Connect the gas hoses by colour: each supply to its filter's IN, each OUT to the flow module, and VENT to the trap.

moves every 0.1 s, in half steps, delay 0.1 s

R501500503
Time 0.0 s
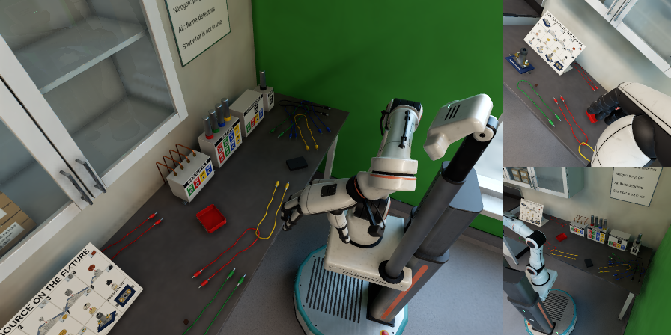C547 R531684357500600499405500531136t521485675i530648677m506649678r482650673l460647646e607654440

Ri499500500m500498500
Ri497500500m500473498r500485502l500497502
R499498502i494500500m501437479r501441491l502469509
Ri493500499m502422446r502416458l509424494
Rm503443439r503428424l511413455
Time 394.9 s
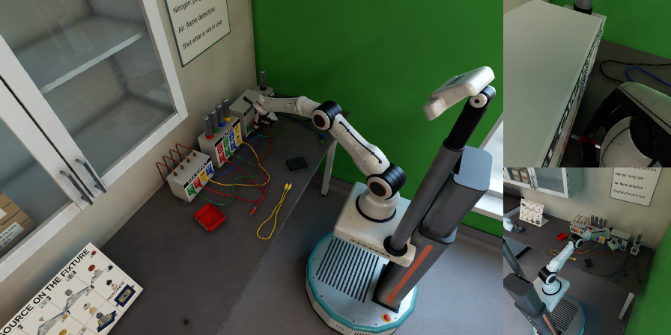C547 R486794604460592504557521580000t520554653i526580656m509564589r486561579l468560572e564697500

R492500502t507524487i505476485m500501497r500501497l500501498
R492498502t506520489i504480487m500501496
R492496502t506516492i503484490
R488496505t506517491i503482489m500499500r499500500l501500500
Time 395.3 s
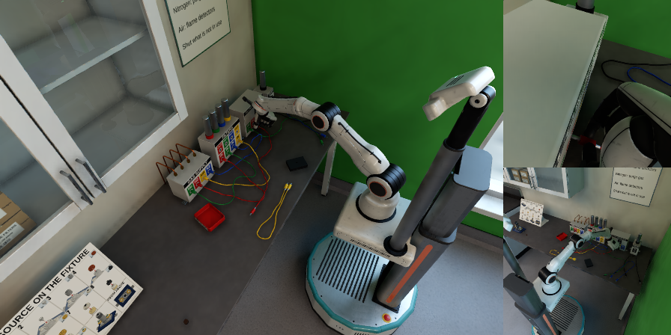C547 R484794604461592503557521579000t519554653i526580657m509565586r486562577l468561570e563699501

R487494506t507520489i504479487m500499502r500500501l501499501
R488496505t508523487i504476484m500499503r500500502l501499502
R493498501t509527484i500475483
Rt511529482i504472480
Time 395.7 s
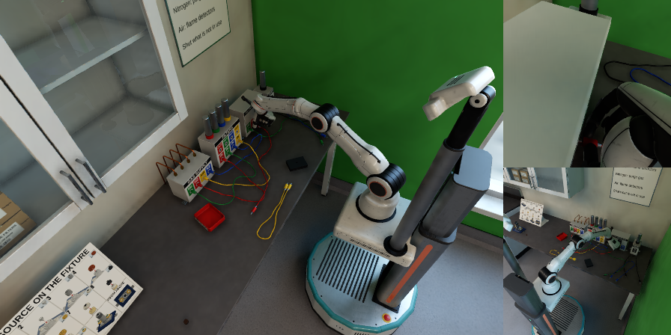C547 R483794605460592503557522580000t516554653i527580656m509564588r486562579l468560571e562702502

Rt512531481i506470478m500500501
hold
R499498497
R509498492
R519498488
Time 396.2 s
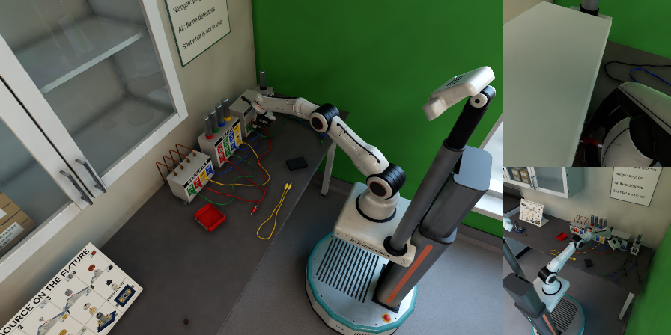C547 R483794605460592503556522580000t516554653i526580657m509564589r486562579l468560572e562702502

R516498488t512529482i506471479
Rt511526485i505475482m500501498r499500498l500501499
Rt511522488i504478486m500501496r499501497l500501498
Rt510518491i503482489
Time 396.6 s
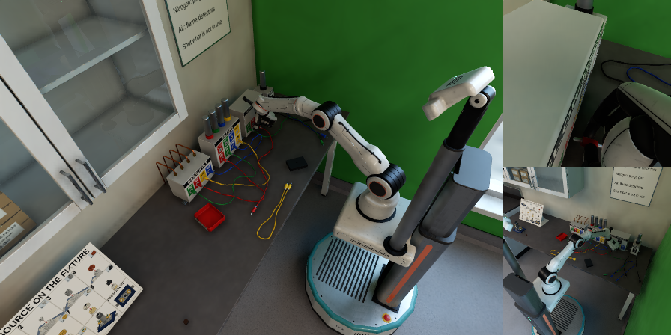C547 R485794604460592504557521580000t517554653i527580657m509565587r485562578l468560571e563698500

Rt509514493i502486491m500500499
Rt507514493m500500502r500500501l501500501
R503498499
hold
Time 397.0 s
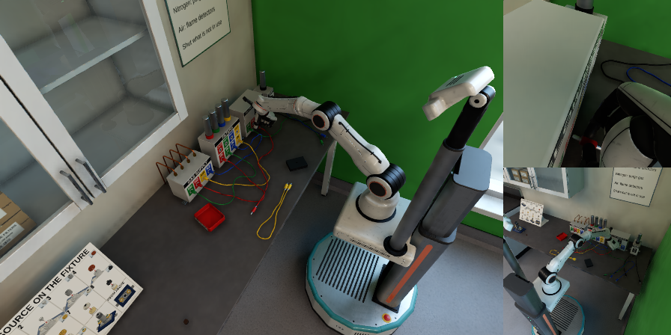C547 R485794604461592504557521580000t520553654i526580657m509565587r485562578l468561570e563698500

Rm500499502r500499501l501499501
hold
hold
R501498498500498500500
R498498499502492501500
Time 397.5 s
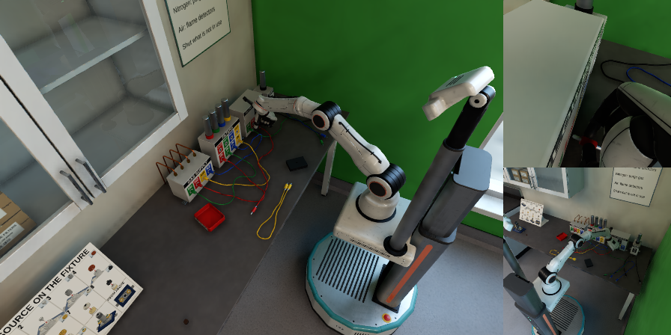C547 R485794604461592503557521580000t520553654i526580657m509564589r486561579l468560571e563698500

R497498501502492501500
R496498502500496500500
R494498503
R492498502
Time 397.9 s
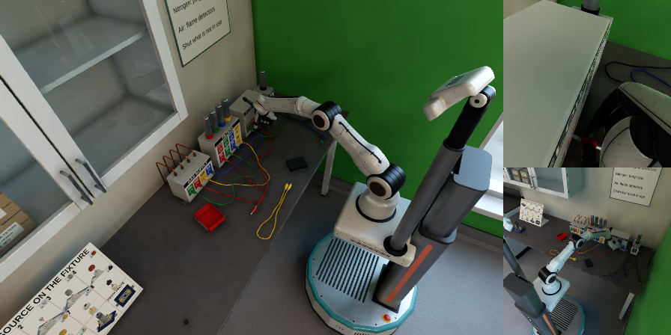C547 R484794604461592502553521582000t520553654i526580657m509564589r486561579l468560571e563698501

R492496502t505516492i503484490l501500501
R489496503t505519490i504481488
R487496506t506522488i505478486
R485496505t508525486i506475483
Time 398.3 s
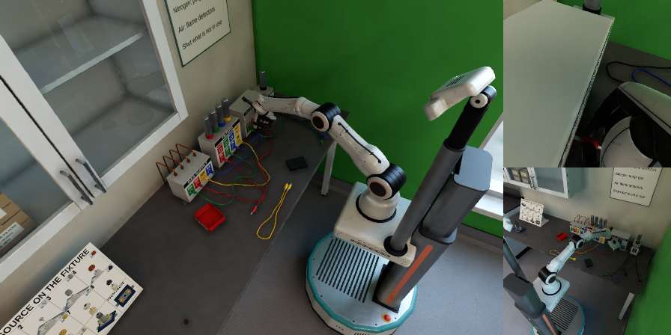C547 R483794605460592502553521582000t518553653i526580656m509564589r485561579l468560572e563701502

R487496502t509528484i506472481
R493500501t511531481i507470478
hold
hold
